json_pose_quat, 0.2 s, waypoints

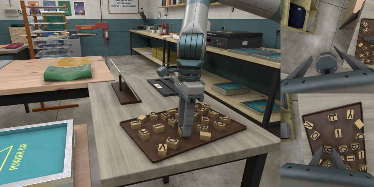R 581 -431 27, 0 0 -100, -54 -84 0, 40. L 565 -98 219, 0 0 -100, 0 -100 0, 128. Base. Camera 1047 -86 361, -59 -72 -35, -77 64 -1
{"right": {"position": [0.581, -0.431, 0.027], "rotation": [0.000, -0.960, 0.279, -0.002], "gripper": 0.040}, "left": {"position": [0.565, -0.098, 0.219], "rotation": [0.001, -1.000, 0.000, 0.001], "gripper": 0.128}, "base": [0.000, 0.000, 0.000]}

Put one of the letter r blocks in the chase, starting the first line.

{"right": {"position": [0.582, -0.431, 0.027], "gripper": 0.000}}
